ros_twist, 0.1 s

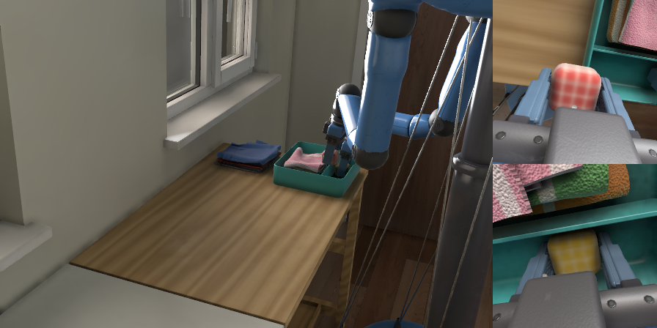R 487 -156 30, 15 8 -99, 46 -89 0, 56. L 391 33 157, 16 8 -98, 45 -89 0, 56. Base. Camera -816 1409 875, 71 -59 -39, -63 -78 4

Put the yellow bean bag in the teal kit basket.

right_twist: {linear: {x: 0.000, y: 0.000, z: 0.000}, angular: {x: 0.00, y: 0.00, z: 0.00}}
right_gripper: {position: 0.054}
left_twist: {linear: {x: 0.000, y: 0.000, z: 0.000}, angular: {x: 0.00, y: 0.00, z: 0.00}}
left_gripper: {position: 0.053}
cmd_vel: {linear: {x: 0.000, y: 0.000}, angular: {z: 0.00}}
